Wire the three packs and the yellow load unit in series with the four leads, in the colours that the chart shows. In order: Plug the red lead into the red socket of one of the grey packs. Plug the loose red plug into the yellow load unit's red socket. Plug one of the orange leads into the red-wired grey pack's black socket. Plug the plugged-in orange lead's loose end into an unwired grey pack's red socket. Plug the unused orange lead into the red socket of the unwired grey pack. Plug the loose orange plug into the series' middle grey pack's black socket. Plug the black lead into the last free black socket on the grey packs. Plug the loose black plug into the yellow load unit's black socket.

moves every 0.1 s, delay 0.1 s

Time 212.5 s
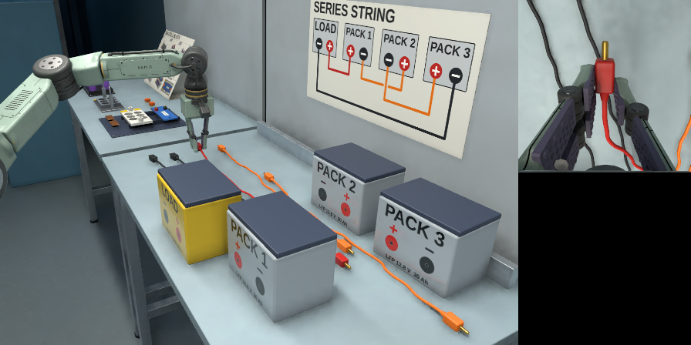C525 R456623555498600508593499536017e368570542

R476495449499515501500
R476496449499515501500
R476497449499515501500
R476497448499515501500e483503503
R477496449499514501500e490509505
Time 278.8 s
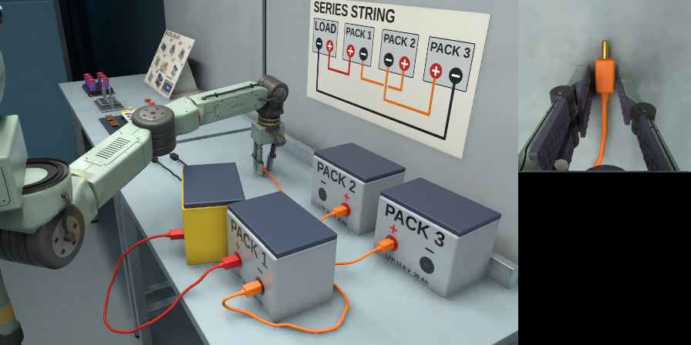C525 R507641559491598516588500548019e444589491

hold
hold
R500499500
R500490500
R500479499e504487496
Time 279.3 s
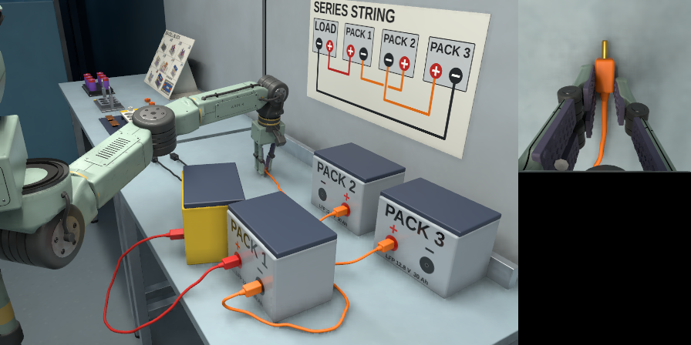C525 R507640559491598515588500548017e445588490

R501469498
R501465498
R501468499
R500477499
R501488499
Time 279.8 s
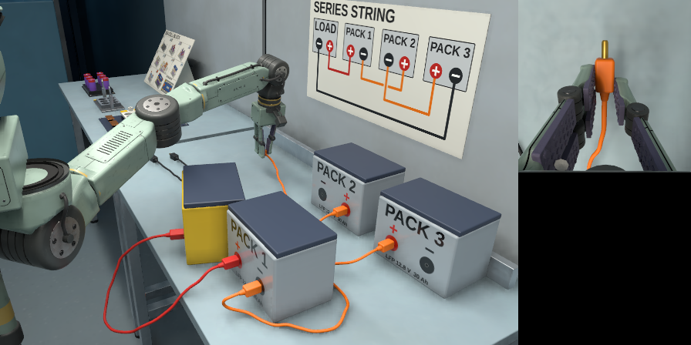C525 R507625559492598515588500548017e449581487

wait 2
R500500500
hold
R501500498500502500500
R504500488500509500500
R508499475500517500500
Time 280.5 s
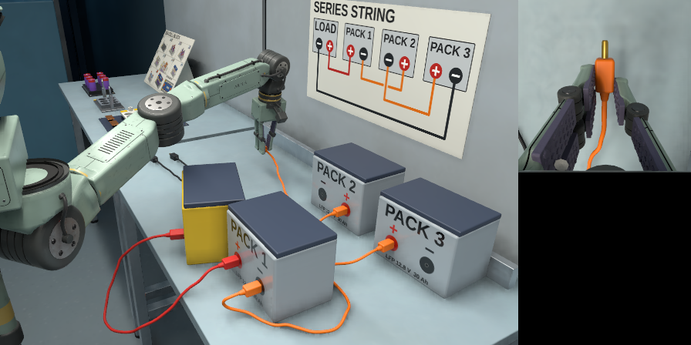C525 R508624558492598516589500546017e447580488

R512499462500525500500e461487509
R515499454499530500500
R516500450499533500500
R516500451498533499500
R517500450498534500500e485497502
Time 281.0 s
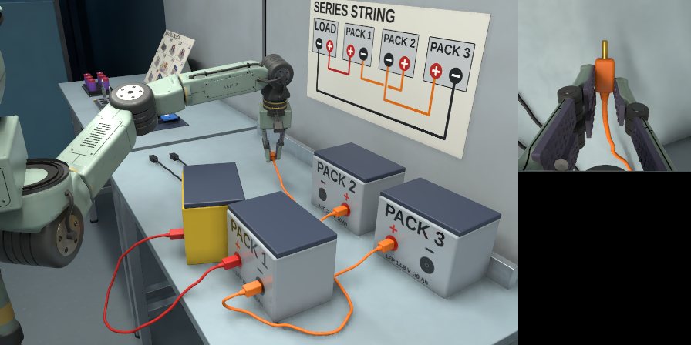C525 R514624537500598519600500499017e431576491

R517500450499533500500e490496501
R517500450499533500500e495499501
R516500449499533500500e497501501
R517500450499533500500e501501500
R517500450499534500500
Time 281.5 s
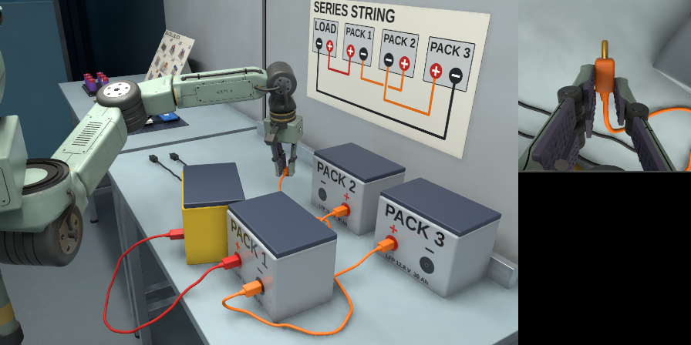C525 R523624511510598515582500443017e428575492

R515505456499530500500
R512511462499525500500
R508517476499516500500
R504519488499508500500e501508502
R501514497500503500500
